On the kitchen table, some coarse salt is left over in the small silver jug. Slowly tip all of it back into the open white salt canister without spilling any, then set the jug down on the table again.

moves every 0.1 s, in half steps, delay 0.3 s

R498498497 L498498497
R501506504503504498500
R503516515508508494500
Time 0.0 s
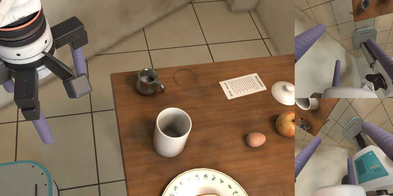C558 R464607315500600500516500401116e435554221 L483602439500600500517500401116e388563447

R506534533515514490500
R512550553524522486500
R515562565529526482500
R517564571530526480500
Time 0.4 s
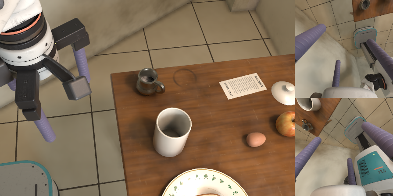C558 R464610318503600504512504401116e436555221 L483602439500600500517500401116e388563447

R516564572530526480500
R513562569529526482500
R512560567527524483500
R514558566526522482500
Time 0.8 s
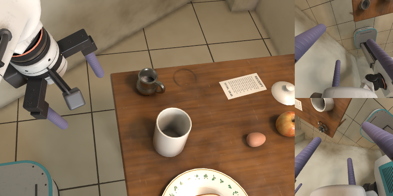C558 R468623333519596522495523403116e442560221 L483602439500600500517500401116e388563447

R513558564525522483500
R512556560524522486500
R511554558524520486500
R513552557525520483500
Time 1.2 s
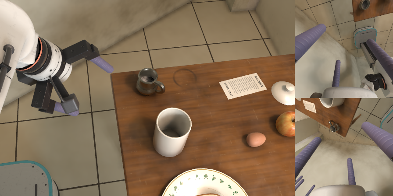C558 R472637348535587534481542411116e448563228 L483602439500600500517500401116e388563447

R514554559525522483500
R514554559525522483500
R515556557526522482500e533536601
R515556557526524482500e531544608
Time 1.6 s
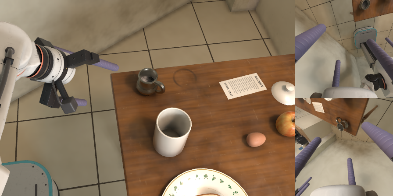C558 R475650361551576541473559424116e453564242 L483602439500600500517500401116e388563447

R518556558528526481500
R520556557530526480500e514558626
R521556556531528478500e520588617
R525556551535532476500e520616610
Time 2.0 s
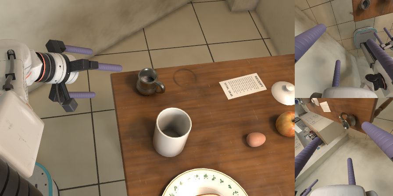C558 R479662374567561543469575442116e460570264 L483602439500600500517500401116e388563447

R527558547536534475500e508624606
R525550536535532476500e489602600
R522538521531530478500e479580585
R517522510524522481500e484562555
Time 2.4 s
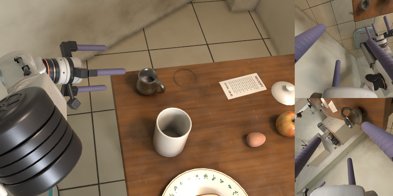C558 R484676387584539538472591469116e464588289 L483602439500600500517500401116e388563447

R511512502515514487500e492548530
R506504498508508494500
R501500497
hold
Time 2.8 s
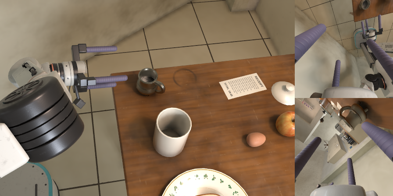C558 R489683392594519527482598493116e461606307 L483602439500600500517500401116e388563447

hold
hold
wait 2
R499496496
hold
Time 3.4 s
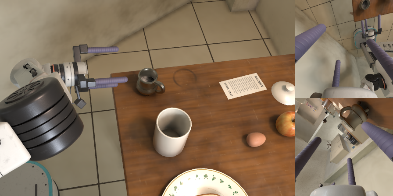C558 R489684392595518525483598495116e460608308 L483602439500600500517500401116e388563447

R498496497
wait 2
R508508502e509528492
R522518504500500500486e516548481
R546532507e517556479
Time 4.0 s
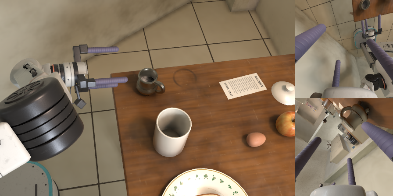C558 R489684391595518525483598495116e460608308 L483602439500600500517500401116e388563447

R564538512e513558484
R569536516e510556483 Le504500502
R568528514
R557520512
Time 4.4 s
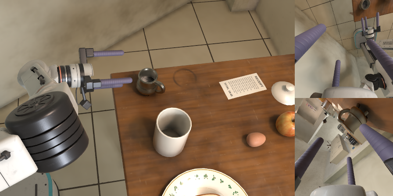C558 R495688393595518524483598495102e463616305 L483602439500600500517500401116e388563446

R546512510
R532506507
R519500504502498499460
R507498500502498499460
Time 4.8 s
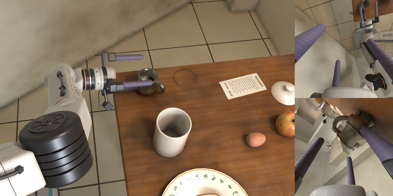C558 R510695396595517524483598495102e464626303 L483602439500600500517500401116e388563447

R502498499500500500460
hold
R499498498500500500460
R499498498500500500460
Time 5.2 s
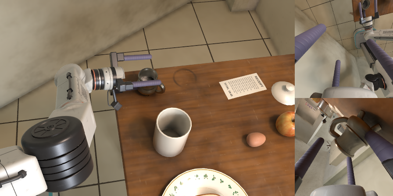C558 R515696398595517525484599496101e464628302 L483602439500600500517500401116e388563447

R499498498500500500460
R499498498500500500460
hold
hold
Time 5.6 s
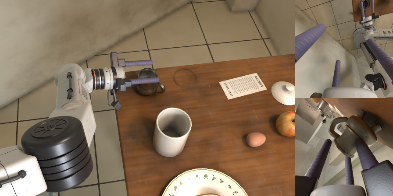C558 R515696398595517525483598495064e464628302 L483602439500600500517500401116e388563447

hold
R499490498
R498478497
R501454494
R500434490502498499500
R506414477502492499500
R512406460499488498500e528438427
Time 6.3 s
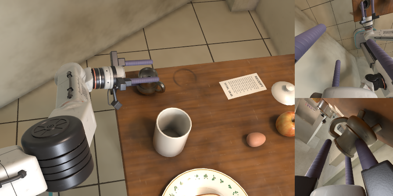C558 R515695398595518525483598495064e465627302 L483602439500600500517500401116e388563447

R517410447489484498500 L498496497
R520420438478484496500
R523428431472484495500
R523440428468484493500
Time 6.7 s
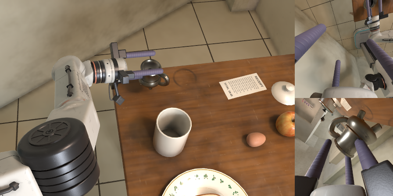C558 R517678393594518530483598494064e469614291 L483602439500600500517500401116e388563447

R524448425467484491500
R524454422467486491500
R524464422467488491500e487454421
R524472422467490491500e484462431
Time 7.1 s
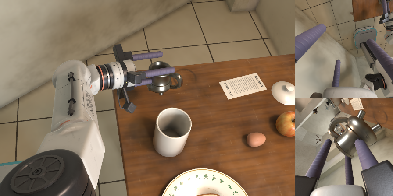C558 R522663379590522538488595473064e471598271 L483602439500600500517500401116e388563447

R524482425466492489500e482464442
R523490431466492489500
R521502435466492489500
R518514441466494487500
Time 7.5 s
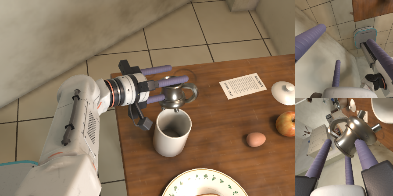C558 R527656364588526540497587452064e468586253 L483601439500600500517500401116e388563447

R513522452470498489500
R509526464474500491500
R506522477483500493500
R503514486489500495500
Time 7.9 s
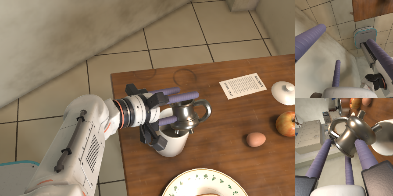C558 R532657348588529539509570429064e464580245 L483602439500600500517500401116e388563447

hold
R498498497497500499500
hold
hold
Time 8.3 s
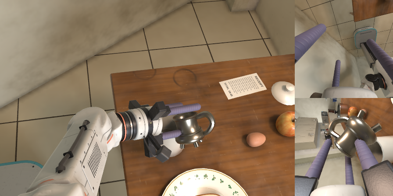C558 R534662343589529535512558420064e464578247 L483602439500600500517500401116e388563447

hold
hold
hold
hold
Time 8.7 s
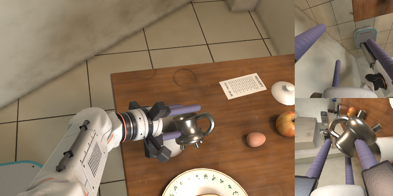C558 R534663342589530535512558419064e464578248 L483602439500600500517500401116e388563447

hold
hold
hold
hold
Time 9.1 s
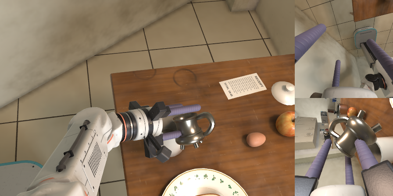C558 R534663343589530535512558419064e464578248 L483602439500600500517500401116e388563447

hold
hold
hold
hold
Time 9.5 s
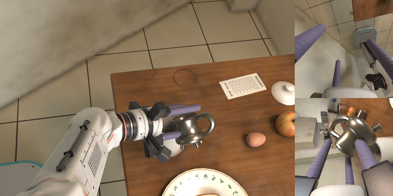C558 R534663343589530535512558419064e464578248 L483602439500600500517500401116e388563447

hold
hold
hold
hold
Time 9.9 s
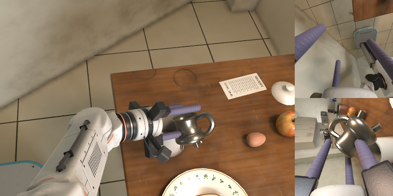C558 R534663343589530535512558419064e464578248 L483602439500600500517500401116e388563447

hold
hold
hold
hold
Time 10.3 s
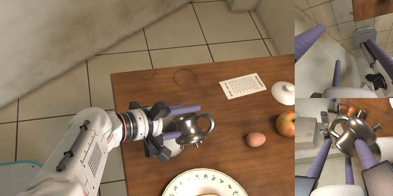C558 R534663343589530535512558419064e464578248 L483602439500600500517500401116e388563447

R496498498495500496500
R497502499488500494500
R497506499482500491500
R497508499474500491500
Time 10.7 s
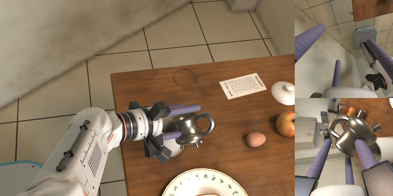C558 R534663343589530535512558419064e464578248 L483602439500600500517500401116e388563447

R496510501470500489500
R496510501468502488500e495490559
R496508501468502488500
R496504501470500489500
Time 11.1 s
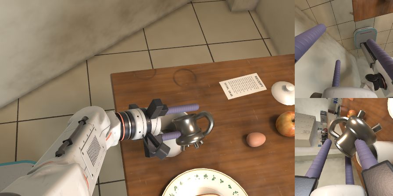C558 R534665343590529531515546412064e463576255 L483602439500600500517500401116e388563447

R496502501476500490500
R497500502477500491500
R497500499480500492500
R496498501483500493500
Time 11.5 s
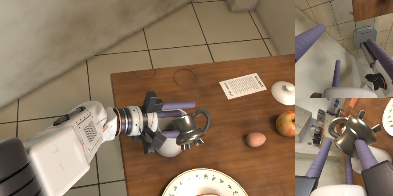C558 R534667344593528524518522404064e461573268 L483602439500600500517500401116e388563447

R496498501484500494500
R497498499484500494500
R497498499487500495500
R497498499488500494500
